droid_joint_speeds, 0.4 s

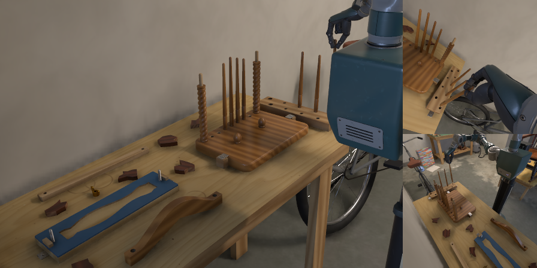R joints 71 114 -60 123 93 -55 16, 385 -434 1104, 11 -1 -99, 99 -3 11, 0, tips 15 40 123, 24 53 125, 6 55 125, -9 40 59, -20 38 54. Torso joints 695. Base. Camera -337 947 1558, 63 -63 -46, -72 -69 -5

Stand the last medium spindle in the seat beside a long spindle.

[-0.15, -0.68, 0.49, 0.15, -0.49, -0.54, 0.77, 1.00, 0.000, 0.000, 0.000, 0.000, 0.000, 0.000, 0.000, 0.000, 0.000, 0.000, 0.000, 0.000, 0.000, 0.000, 0.000, 0.000, 0.000, 0.000, 0.000]
